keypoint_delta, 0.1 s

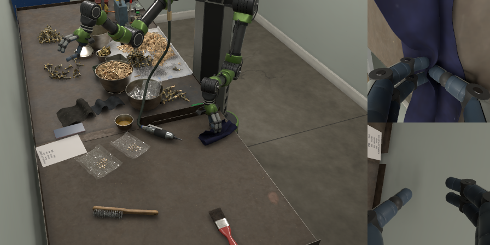R -522 884 1540, -56 39 -73, -24 -92 -31, 45, tips 0 -32 145, 12 31 146, -12 31 146. L 199 1266 1463, 29 71 -64, -30 71 64, 0, tips 0 9 144, 12 -8 144, -12 -4 146. Camera 1286, 2 64 77, 100 -2 0

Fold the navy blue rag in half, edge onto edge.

R500500500501504501499496498t500500500i500500500m500500500 L527503511478499491474499490t500476486i500516492m500521488
